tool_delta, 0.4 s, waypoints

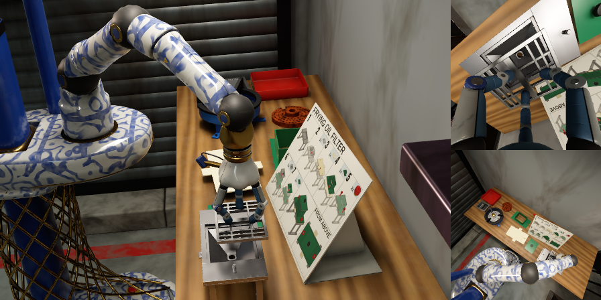R -12 743 1043, -1 100 2, 85 0 53, 47, tips 0 -31 146, 30 18 146, -25 14 147. Base. Camera 939, -3 49 87, 100 6 0

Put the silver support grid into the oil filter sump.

R508487514500500500486t500530485i463479478m539479473 B500500500
